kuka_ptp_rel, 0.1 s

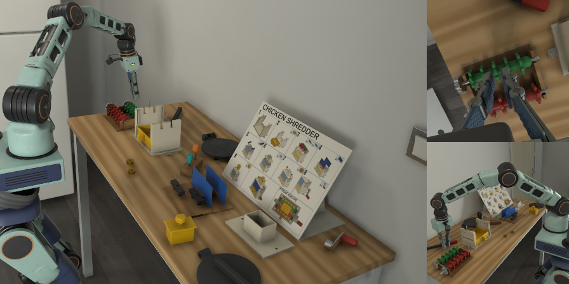R joints -54 51 -21 64 10 61 42, 538 421 119, 16 -3 -99, -9 -100 1, 16. Torso joints 380. Base. Camera -181 -1383 827, 48 77 -43, 86 -50 7

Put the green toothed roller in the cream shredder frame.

PTP_REL {A1 -0.22, A2 0.47, A3 0.03, A4 0.15, A5 -0.19, A6 -0.76, A7 -0.08}
